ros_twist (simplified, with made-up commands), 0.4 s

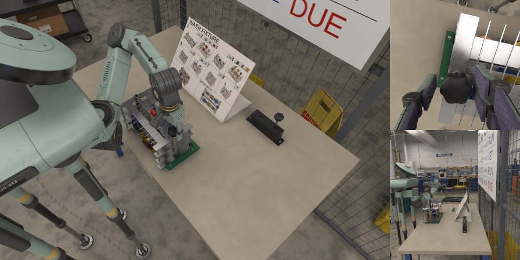R 423 -146 182, 0 0 -100, -20 98 0, 48. Base. Camera 133 -619 958, 37 45 -81, 77 -64 0

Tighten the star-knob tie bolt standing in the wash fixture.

twist: {linear: {x: 0.000, y: 0.000, z: 0.000}, angular: {x: 0.00, y: 0.00, z: 1.07}}
gripper: {position: 0.048}
cmd_vel: {linear: {x: 0.000, y: 0.000}, angular: {z: 0.000}}
